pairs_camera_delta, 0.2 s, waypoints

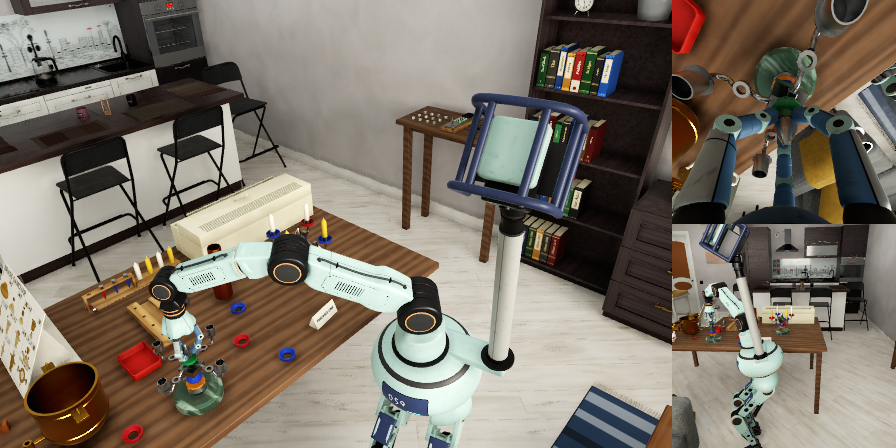R -438 373 1438, 5 86 52, 86 22 -45, 19, tips 0 -16 146, 15 10 146, -16 9 146. Base. Camera 1230, -6 -85 -52

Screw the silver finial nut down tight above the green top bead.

position x=+0 y=+1 z=+1 rotation rx=+0.0 ry=+0.0 rz=+0.1 grip=-15 thumb thumb_x=-1 thumb_y=+10 thumb_z=-4 index index_x=-18 index_y=-9 index_z=-10 middle middle_x=+18 middle_y=-8 middle_z=-9
